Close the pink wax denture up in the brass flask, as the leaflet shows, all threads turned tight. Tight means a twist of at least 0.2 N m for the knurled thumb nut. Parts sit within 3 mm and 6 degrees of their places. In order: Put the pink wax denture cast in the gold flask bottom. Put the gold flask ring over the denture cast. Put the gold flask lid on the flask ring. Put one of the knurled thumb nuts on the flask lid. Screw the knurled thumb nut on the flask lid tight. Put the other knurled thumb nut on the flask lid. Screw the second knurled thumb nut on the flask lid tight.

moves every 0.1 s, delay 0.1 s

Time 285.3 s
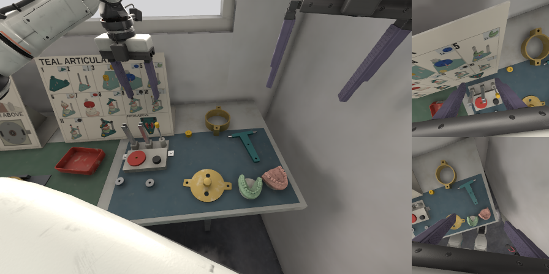C548 R552545320500600500593500463128e591497259 L450575362500600500600500490078e398532313

R497499499 L497499498
hold
R500500500 L500500500
hold
hold
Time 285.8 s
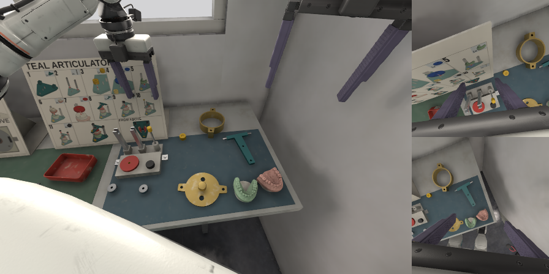C549 R551545322500600500594500465128e592497262 L448575361500600500600500493078e397533311

hold
L510491502500500500540e507491504
L522482504500500500540e515480508
L538482507500500500540e530478516
L551489509500500500540e539485519
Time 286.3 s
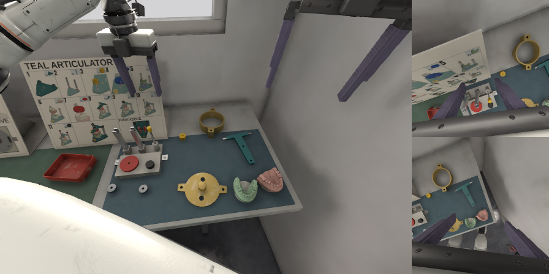C549 R551545322500600500594500465128e592497262 L453571361500600500600500492078e401528313

L557498510500500500540
L558506511500500500532
L557513511501499500500
L555519510
L551528509
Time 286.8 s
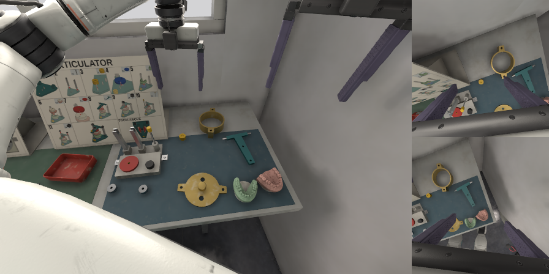C549 R551545322500600500594500465128e592497262 L482571367500600500600500493128e425524323

L545536509
L536544508e531516503
L527550506e521519501
L515546503
L506536502
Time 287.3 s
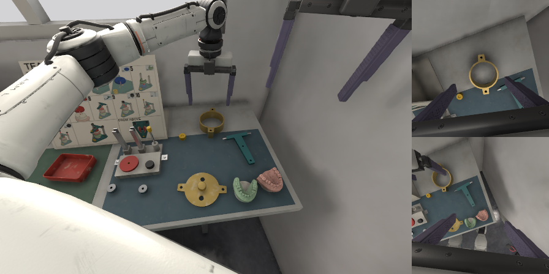C549 R551545322500600500594500465128e592497262 L504591371499600500600501493128e446532325

L501520501
hold
hold
hold
L500509500
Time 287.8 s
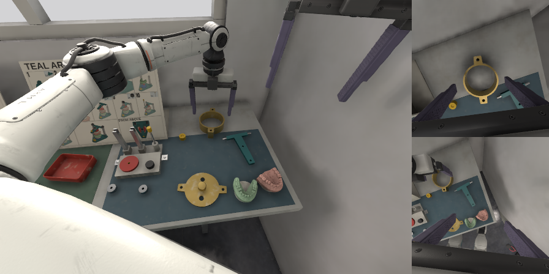C549 R551545322500600500594500465128e592497262 L506601372500600500600500493128e446537326

L501518499500501500500
L501524499
L500524500
L500521500
L500516500
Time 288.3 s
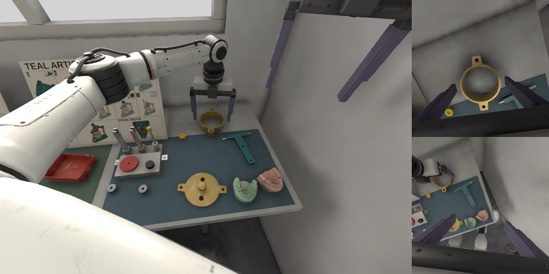C549 R551545322500600500594500465128e592497262 L506610371500600500600500492128e447541325

L500509500
hold
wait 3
L500499500500500500460
L500500500500500500460
L500500500500500500460
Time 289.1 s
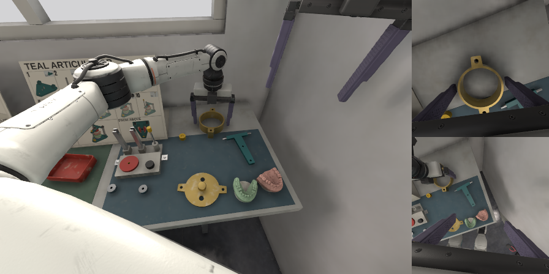C549 R551545322500600500594500465128e592497262 L506615371500600501600500492128e447544325

L500500500500500500460
L500500500500500500460
L500500500500500500490
L500500500500500500490
L500500500500500500490
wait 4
R504500510 L499486500500496500500
R506500518 L498471499500491500500e497483502
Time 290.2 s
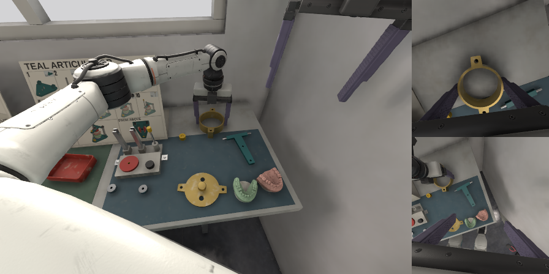C549 R551545322500600500594500465128e592497262 L506615371500600500600500493108e447544325

R504501512 L495454498500483500500
R502500503 L488446493499475500500
L481444488500469499500
L473450484500466500500
L465458481500465500500e461482495
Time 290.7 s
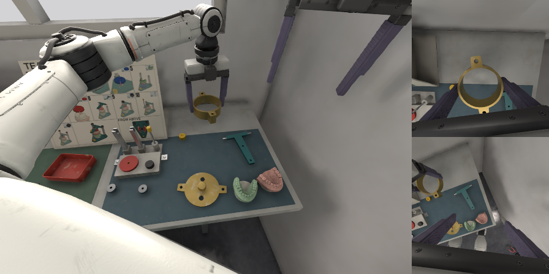C549 R553545327500600500594500465128e589498264 L500589367500600501593500536108e439533325

L460464479499466500500e458483492
L456470476499467500500
L455476475499469500500
L461484478499476500500
L470490483499484500500
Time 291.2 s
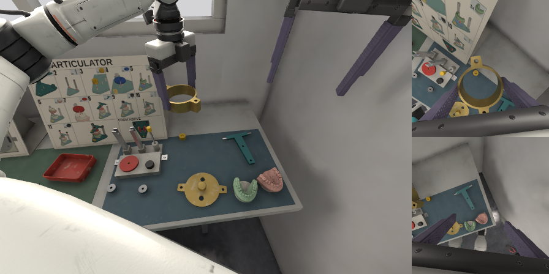C549 R553545327500600500594500465128e589498264 L477574355500600501555499583108e416526320

L483495490499492500500
hold
hold
hold
B499500501
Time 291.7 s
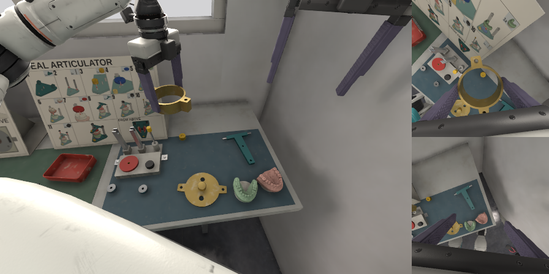C549 R553545327500600500594500465128e589498264 L471572352500600500546500589108e408526317

B499500507
B500500519
R499500500 L499498500 B501500533
R498500501 B500500545
B500500555
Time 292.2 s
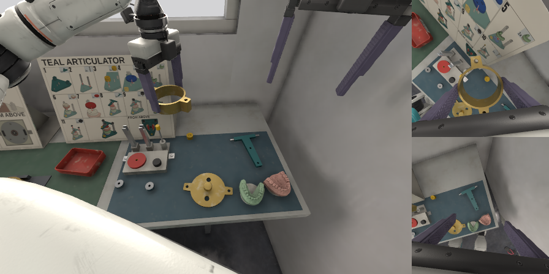C548 R551546326500600500594500466128e589500262 L469574350500600500545500589108e409528315

L499498499 B500500564
B500500570
L499499500 B500500573
B500500574
B500500572
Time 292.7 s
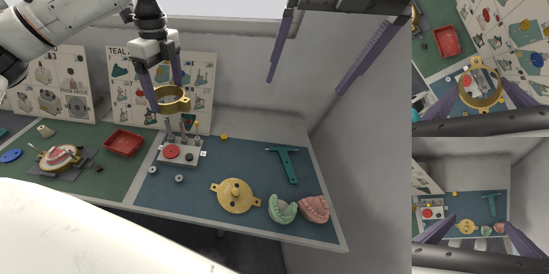C548 R548543329500600500594500467128e587496264 L466571352500600500544500590108e407525318

B500500568
B500500561
B500500552
L501498499500500501500 B500500541
B500500529
